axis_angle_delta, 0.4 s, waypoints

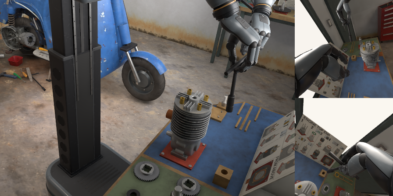R 642 -31 411, 0 1 -100, 99 15 0, 1, tips 17 36 123, 24 54 124, 6 54 124, -13 53 121. L 552 238 344, -11 -28 -95, -68 72 -13, 8, tips 17 -30 123, 25 -63 125, 6 -44 75, -13 -40 66. Base. Camera 910 -750 755, -52 66 -55, 75 66 9

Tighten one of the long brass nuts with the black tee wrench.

right position: -9.1 -0.4 0.4; rotation: 0.06 0.18 -0.98 6.5; gripper: 0.0; thumb: 0.2 2.7 -1.2; index: -0.1 -1.5 -0.8; middle: 0.0 -0.8 -0.4; ring: 0.0 -0.5 -0.2
left position: 0.0 0.0 0.0; rotation: 0.71 -0.67 0.23 0.1; gripper: 0.8; thumb: 0.0 0.0 0.0; index: 0.0 -0.1 0.0; middle: 0.0 0.0 0.0; ring: 0.0 0.0 0.0
base: 0.0 0.0 0.0
